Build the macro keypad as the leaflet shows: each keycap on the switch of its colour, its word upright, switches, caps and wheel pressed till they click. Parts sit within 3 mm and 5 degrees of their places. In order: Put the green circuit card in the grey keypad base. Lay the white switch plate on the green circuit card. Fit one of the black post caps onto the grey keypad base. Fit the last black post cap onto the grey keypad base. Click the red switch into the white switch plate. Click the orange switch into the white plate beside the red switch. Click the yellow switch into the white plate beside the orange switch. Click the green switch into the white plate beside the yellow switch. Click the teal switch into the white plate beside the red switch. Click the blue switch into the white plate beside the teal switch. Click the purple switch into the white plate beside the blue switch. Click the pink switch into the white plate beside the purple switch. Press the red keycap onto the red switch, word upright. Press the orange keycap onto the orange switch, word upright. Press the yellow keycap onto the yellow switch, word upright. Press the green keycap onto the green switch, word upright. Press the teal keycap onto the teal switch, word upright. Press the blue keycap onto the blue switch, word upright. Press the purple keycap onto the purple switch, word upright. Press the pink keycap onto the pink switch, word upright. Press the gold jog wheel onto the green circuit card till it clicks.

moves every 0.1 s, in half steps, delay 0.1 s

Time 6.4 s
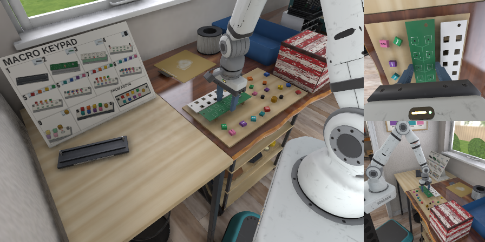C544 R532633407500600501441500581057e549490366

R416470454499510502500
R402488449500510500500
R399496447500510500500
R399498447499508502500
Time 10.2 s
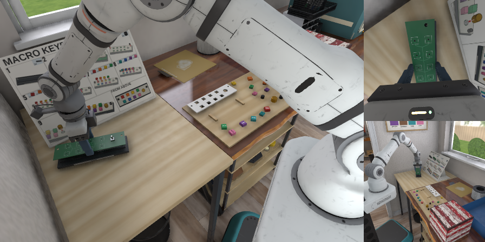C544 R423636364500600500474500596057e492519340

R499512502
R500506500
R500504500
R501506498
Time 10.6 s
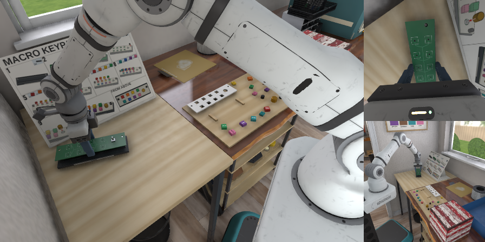C544 R423638364500600500474500596057e491520340

R500508500
R500508500
R500510500
R500512500
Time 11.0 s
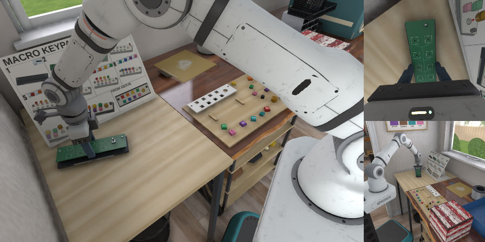C544 R423640364500600500474500596057e491521340

R500510500
R500506500
R500504500
hold
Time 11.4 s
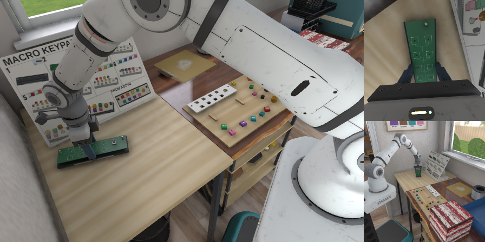C544 R423641364501600501474500596057e490522341

R500504500
hold
hold
R500504500499500502510
R500504500499500502509
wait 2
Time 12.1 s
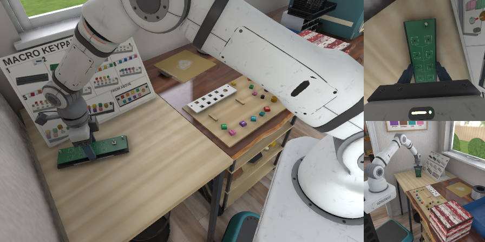C544 R423642364501600501474499596066e490522341

hold
hold
hold
hold
R503482499
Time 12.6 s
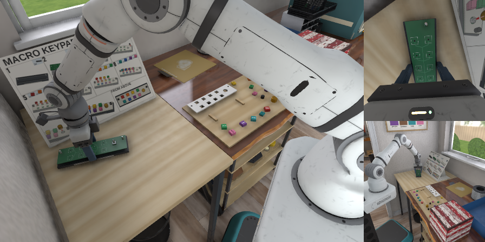C544 R423642364500600500474500596066e490522341

R506464501500498500503
R521446511500496500500
R541444525500494500500
R569458540500492500500
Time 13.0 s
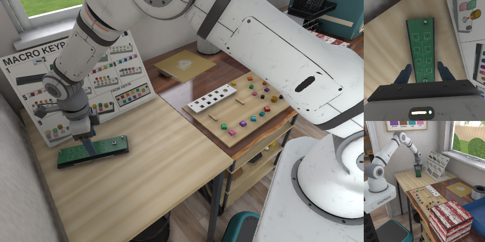C544 R427633367500600500471499596069e495514341

R589480553500490500500
R598494558498490499500
R600500559498490499500
R601500557501490498500
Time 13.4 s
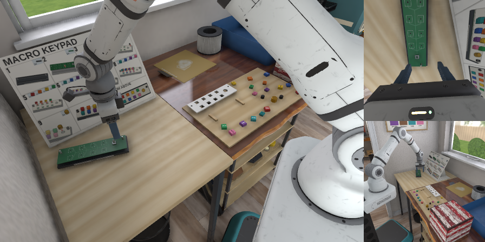C544 R446630378499600499464500593069e506505347

R600500559501490498500
R598500558501490498500
R598500558500490500500
R600500559500490500500
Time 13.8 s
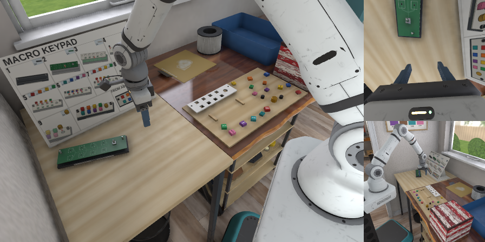C544 R467630390499600499457500590069e516500354

R600500559501490498500
R600500559501490498500
R599500556501490498500
R600498559501490498500
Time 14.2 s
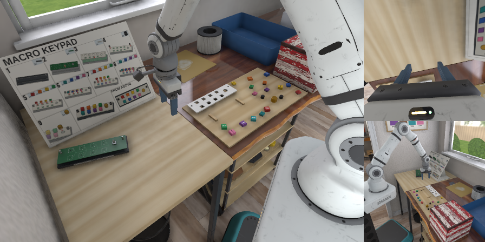C544 R488630403499600499451500587069e527497362

R598500558503490499500
R598500558501490498500
R597500557501490498500
R588502552501492498500
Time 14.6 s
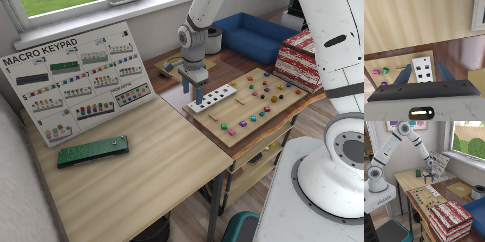C544 R508630415500600500444500583069e538495368

R576504544500492500500
R561508535500494500500
R547510528501496498500
R528514515
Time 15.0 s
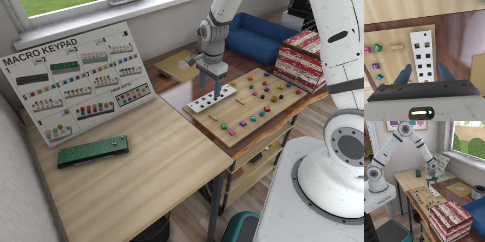C544 R522632423499600500441500581069e545496373

R512514507
R504510502
hold
hold
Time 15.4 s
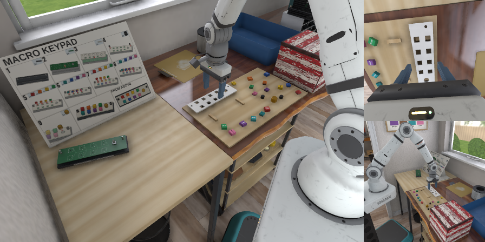C544 R523634424500600500441500580069e545498375

hold
hold
R500514500
R499528502500498500500
R499532502
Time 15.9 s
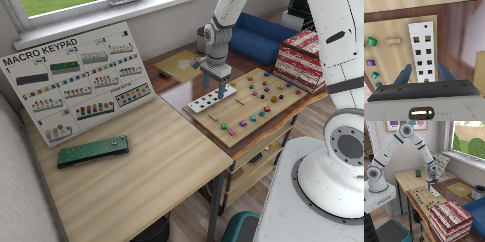C544 R523637424500600500440500580069e544499377

R498524499
R501516498
R500510500
hold
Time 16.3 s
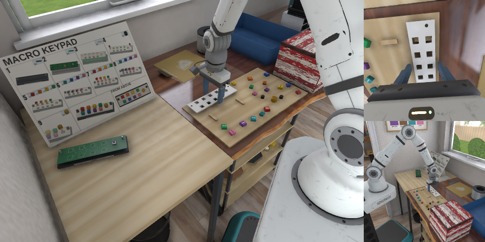C544 R523641424500600500440500580069e543502379

R500500500
R501500498500500500476
hold
hold
hold
